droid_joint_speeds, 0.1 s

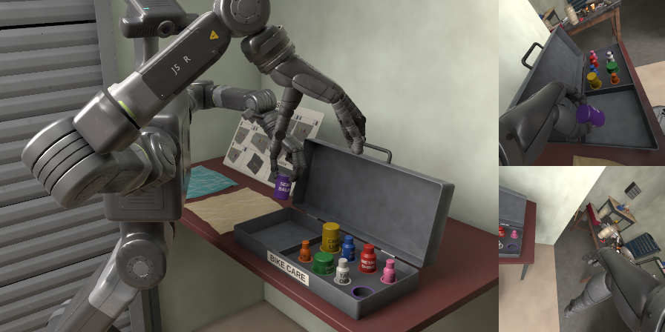R joints 30 110 14 102 111 -90 16, 315 -447 488, 0 0 -100, 100 0 0, 96, tips 15 -12 123, 21 106 124, 4 106 125, -13 107 122, -28 104 102. L joints 49 81 -47 138 80 -57 27, 326 211 184, -10 -15 -98, -84 54 0, 36, tips 15 -21 124, 23 -71 125, 6 -72 125, -10 -43 56, -22 -42 51. Torso joints 304. Base. Camera 206 -1221 736, 1 94 -34, 100 -2 -2

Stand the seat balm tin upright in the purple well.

[0.00, 0.00, 0.00, 0.00, 0.00, 0.00, 0.00, 0.00, 0.000, 0.000, 0.000, 0.000, 0.000, 0.000, 0.000, 0.000, 0.000, 0.000, 0.000, 0.000, 0.000, 0.000, 0.000, 0.38, -1.18, -0.27, -0.01, -1.06, -0.98, 1.06, 0.78, 0.000, 0.000, 0.000, 0.000, 0.000, 0.000, 0.000, 0.000, 0.000, 0.000, 0.000, 0.000, 0.000, 0.000, 0.000, 0.000, 0.000, 0.000, 0.00]
